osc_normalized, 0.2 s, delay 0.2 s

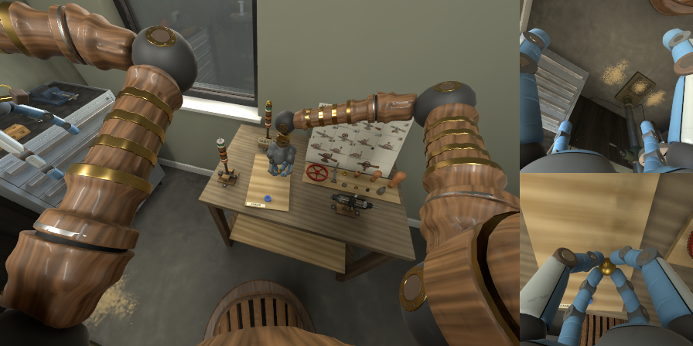R 665 -162 63, 0 0 -100, -81 -59 0, 21, tips 0 -19 179, 21 0 179, 0 22 179, -20 0 179. L 490 531 428, 5 1 -100, -56 -83 -4, 195, tips 0 110 179, 110 0 179, 0 -110 179, -110 0 179. Camera 113 -9 764, 61 -6 -79, -10 -99 0

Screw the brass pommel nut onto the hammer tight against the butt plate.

[0.028, 0.193, 0.197, 0.000, -0.002, 0.051, 0.94, 0.000, 0.000, 0.000, 0.000, 0.000, 0.000, 0.000, 0.000, 0.000, 0.000, 0.000, 0.000, 0.000, 0.000, 0.000, 0.000, 0.000, 0.000, -1.00, 0.000, 0.000, 0.000, 0.000, 0.000, 0.000, 0.000, 0.000, 0.000, 0.000, 0.000, 0.000]
